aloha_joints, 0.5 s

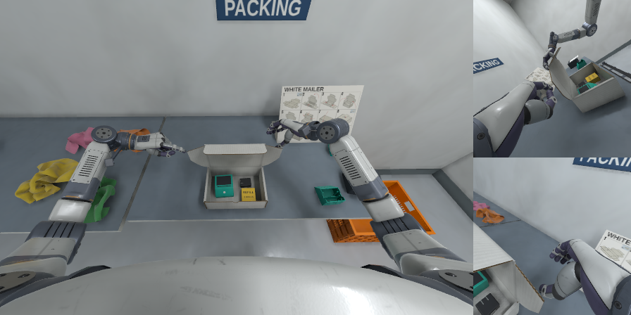R joints 25 36 -21 104 62 -59 11, 580 -155 1008, 5 47 -88, 91 34 24, 60, tips 15 9 124, 21 84 125, 4 84 126, -12 85 121, -27 83 111. L joints 23 40 -10 80 107 -84 -77, 526 265 969, 8 -50 -86, -15 85 -50, 0, tips 33 -78 94, 29 -110 121, 5 -40 64, -10 -38 59, -22 -38 55. Torso joints 782. Base. Head 0 53. Camera 124 0 1485, 60 0 -80, 0 -100 0
[0.405, 0.707, -0.173, 1.391, 1.872, -1.466, -1.350, 0.00, 0.033, -0.078, 0.094, 0.029, -0.110, 0.121, 0.005, -0.040, 0.064, -0.010, -0.038, 0.059, -0.022, -0.038, 0.055, 0.444, 0.635, -0.364, 1.818, 1.079, -1.026, 0.189, 0.62, 0.015, 0.009, 0.124, 0.021, 0.084, 0.125, 0.004, 0.084, 0.126, -0.012, 0.085, 0.121, -0.027, 0.083, 0.111, 0.782, 0.000, 0.000, 0.000, -0.002, 0.924]

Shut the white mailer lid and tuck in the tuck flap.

[0.461, 0.668, -0.247, 1.392, 1.833, -1.519, -1.361, 0.00, 0.033, -0.078, 0.094, 0.029, -0.110, 0.121, 0.005, -0.040, 0.064, -0.009, -0.038, 0.059, -0.022, -0.037, 0.054, 0.380, 0.671, -0.340, 1.911, 1.069, -1.024, 0.231, 0.63, 0.015, 0.009, 0.124, 0.021, 0.084, 0.125, 0.004, 0.084, 0.126, -0.012, 0.085, 0.121, -0.027, 0.086, 0.109, 0.782, 0.000, 0.000, 0.000, -0.005, 0.924]
